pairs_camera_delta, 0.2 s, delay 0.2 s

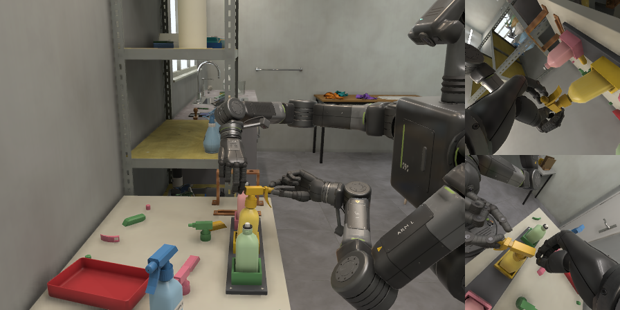R 12 93 1070, -5 96 26, 14 27 -95, 0, tips 16 44 124, 24 54 125, 6 51 125, -10 41 61, -22 40 55. L 117 100 1081, -99 -1 -15, 14 25 -96, 19, tips 14 -33 123, 27 -71 126, 5 -62 124, -10 -42 59, -22 -40 53. Base. Camera 564, 0 -97 -26

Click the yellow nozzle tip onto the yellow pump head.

R: position x=+0 y=+0 z=+0 grip=+1 thumb thumb_x=+0 thumb_y=+3 thumb_z=-2 index index_x=-1 index_y=-2 index_z=-1 middle middle_x=+0 middle_y=-2 middle_z=-1 ring ring_x=+0 ring_y=+0 ring_z=+0 little little_x=+0 little_y=+0 little_z=+0 | L: position x=+16 y=-1 z=+3 rotation rx=+0.1 ry=+0.1 rz=+0.1 grip=+5 thumb thumb_x=+1 thumb_y=+5 thumb_z=+1 index index_x=-4 index_y=+5 index_z=-2 middle middle_x=+1 middle_y=-5 middle_z=+1 ring ring_x=+0 ring_y=+0 ring_z=+4 little little_x=+0 little_y=+0 little_z=+4 | base forward=+0 left=+0 turn_left=+0.0
